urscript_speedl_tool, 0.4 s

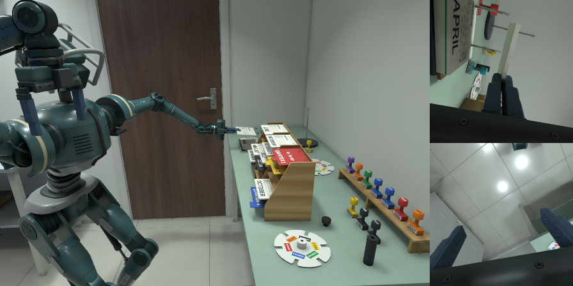R -345 147 590, 0 100 0, 33 0 94, 110. L 111 476 1544, 100 10 -1, 10 -100 0, 4. Base. Camera 594, -1 33 94, 100 4 0

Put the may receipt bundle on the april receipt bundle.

speedl(in_tool([0.000, 0.000, 0.000, 0.00, 0.00, 0.00]), a=5) # right
rq_move(0) # right
speedl(in_tool([0.104, 0.009, 0.071, 0.03, 0.01, 0.00]), a=5) # left
rq_move(255) # left
set_base([0.000, 0.000, 0.000])
